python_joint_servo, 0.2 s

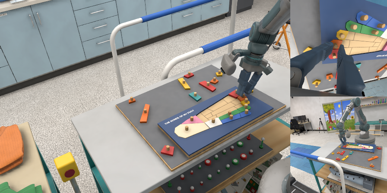R joints 28 21 115 18 49 -30, 459 -161 857, 4 24 -97, 18 95 25, 17. Torso joints 54. Base. Camera -133 571 1508, 73 -36 -58, -51 -85 -11
arm.servo_j([0.486, 0.371, 2.013, 0.314, 0.857, -0.518])
arm.gripper.move(0.017)
torso.move(0.054)
base.move(0.000, 0.000, 0.000)

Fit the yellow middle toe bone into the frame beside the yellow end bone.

arm.servo_j([0.481, 0.369, 1.956, 0.296, 0.920, -0.513])
